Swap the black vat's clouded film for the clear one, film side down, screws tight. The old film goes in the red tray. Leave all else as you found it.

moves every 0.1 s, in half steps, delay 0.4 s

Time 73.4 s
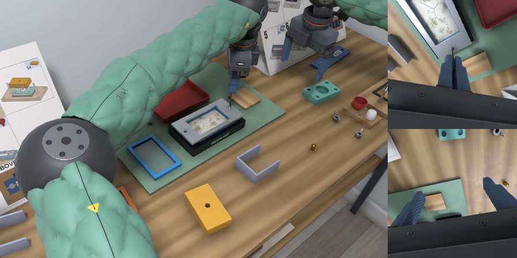C545 R577636447500600500563500422100e693600401 L531640429500600500505500600004e466587319

L502502498500406500500e518492508
L502502498500390500500
L502502498500386500500
L502502498500388500500
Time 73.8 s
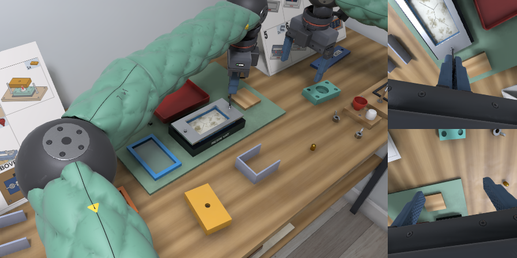C545 R577636448500600500563500422100e693600401 L531641429500600500501500600004e466587319

L502502498500390500500
L502502498502388500500
L502502498502386500500e520484508
L502502498500386500500
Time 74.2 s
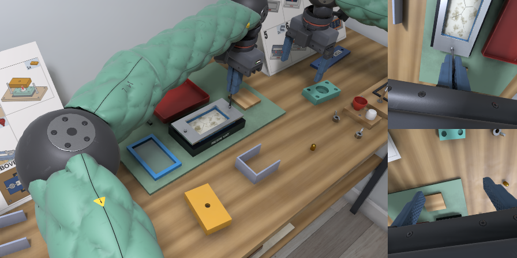C545 R577636447500600500563500422100e693600401 L531641429500600500427500568004e467583319

L502502498500388500500
L500500498500386500500
L500500498500388500500
L500500498500386500500
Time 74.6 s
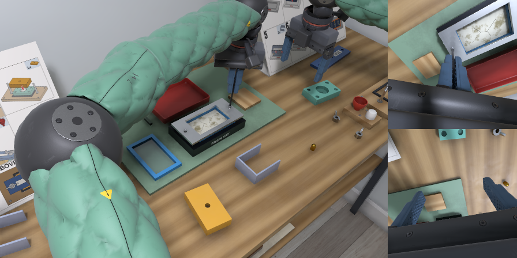C545 R577636447500600500563500422100e693600401 L532641429500600500400500492004e469578318

L500500498500394502500
L500500498500434502500
L500500498502476500500
L500494498
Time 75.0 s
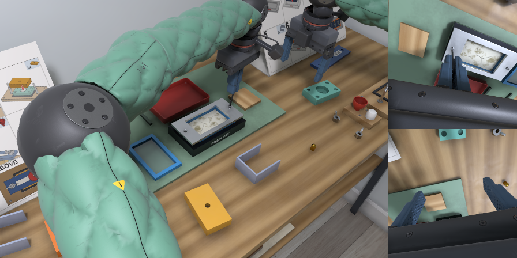C545 R577636448500600500563500422100e693601401 L532641429500600499440500420004e471572317

L499488496
L500488498
L500492498500508500500
L499496496500546500500
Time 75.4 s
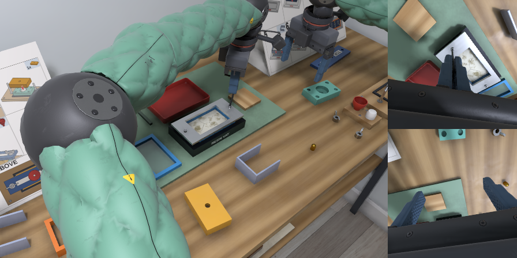C545 R577636448500600500563500422100e693601401 L532641429500600500476500403004e473568317

L499496496500588500500
L500498498502606500500e500538516
L499498496502612500500
L501496496500612500500
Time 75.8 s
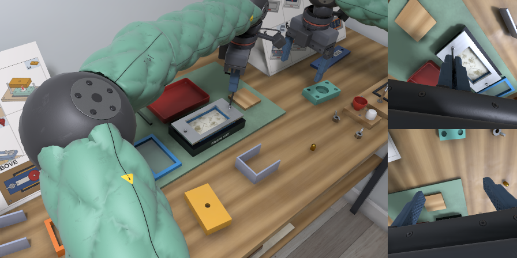C545 R577636448500600500563500422100e693600401 L532640429500600499469499405004e473568317

L501498496500612500500
L501496496500610500500
L499496496500612500500
L499496496500610500500
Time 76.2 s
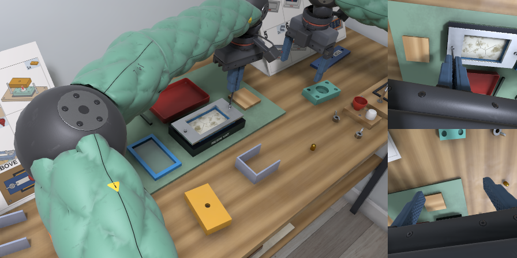C545 R577636448500600500563500422100e693600401 L531640429500600500410500457004e470573317

L500498498502612500500
L500498498502610500500e507530515
L499496496500608500500
L499496496500606500500
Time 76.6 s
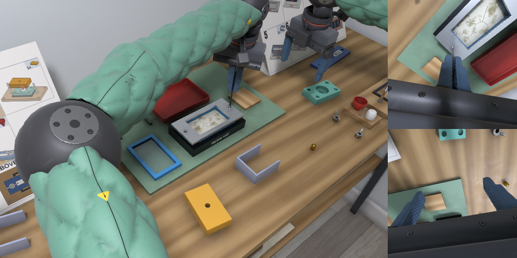C545 R577636448500600500563500422100e693600401 L532639429500600500408500539004e468579318

L499498496500608500500
L499498496500608500500
L500496498500606500500
L500498498500606500500
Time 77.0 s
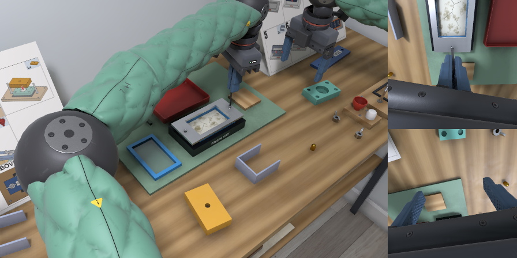C545 R577636448500600500563500422100e693600401 L531640429500600500466500594004e467584319

L500498498500608500500
L499496496500604500500
L499496496500606500500e513518513
L500498498500584500500
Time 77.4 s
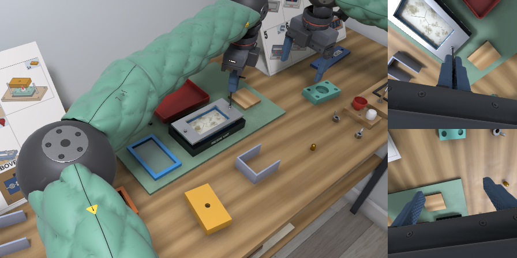C545 R577636448500600500563500422100e693600401 L531640429500600500546500589004e466588319

L500498498500540500500
L500500498
L499500496
L501502496
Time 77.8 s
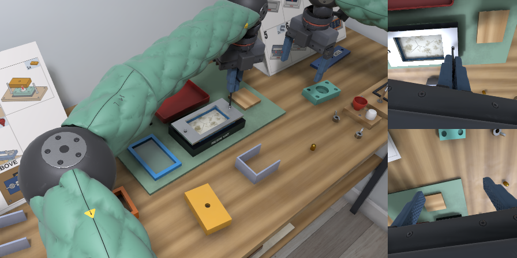C545 R577636448500600500563500422100e693600401 L531640429500600500595500531004e465591320

L501504496
L502506498500500500500
hold
hold
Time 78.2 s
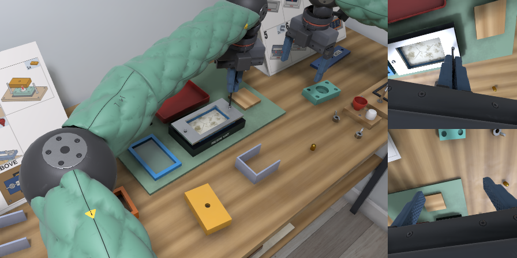C545 R577636448500600500563500422100e693600401 L531640429500600500598500522004e465592320

L500502498
L499500496
hold
L499500496500496500500
